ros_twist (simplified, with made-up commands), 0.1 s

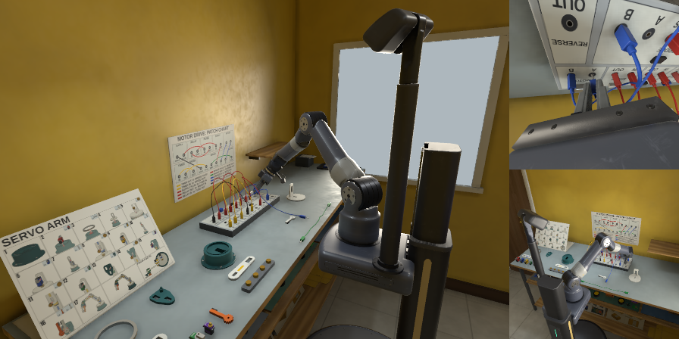R 643 -249 66, 54 26 -80, -44 90 0, 11. Base. Camera -106 1036 606, 49 -83 -27, -87 -50 -3

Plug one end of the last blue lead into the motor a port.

twist: {linear: {x: 0.000, y: 0.003, z: -0.022}, angular: {x: 0.00, y: 0.00, z: 0.00}}
gripper: {position: 0.000}
cmd_vel: {linear: {x: 0.000, y: 0.000}, angular: {z: 0.00}}
